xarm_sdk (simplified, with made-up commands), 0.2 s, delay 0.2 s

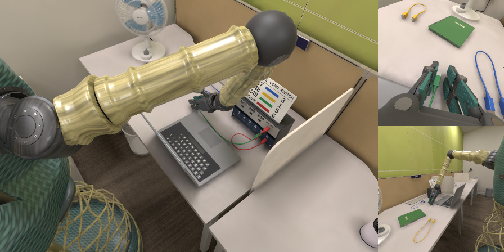R 651 -432 31, 43 63 -64, 82 -57 0, 22. Base. Camera -178 -601 895, 61 15 -78, 25 -97 1
arm.set_servo_cartesian([651.1, -432.1, 31.3, -180.0, -50.1, 55.5])
arm.set_gripper_position(169)
base.move(0.0, 0.0, 0.0)

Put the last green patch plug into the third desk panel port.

arm.set_servo_cartesian([651.2, -443.4, 30.9, -180.0, -50.1, 55.5])
